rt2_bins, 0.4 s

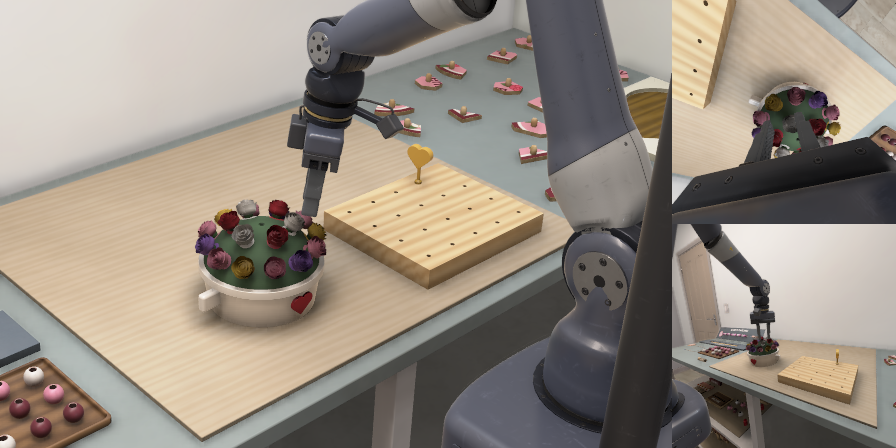R 517 48 164, 10 11 -99, -72 69 0, 33. Base. Camera -461 935 881, 63 -60 -50, -68 -74 3

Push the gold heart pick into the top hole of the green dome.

0 145 61 137 121 138 99 162 128 128 128
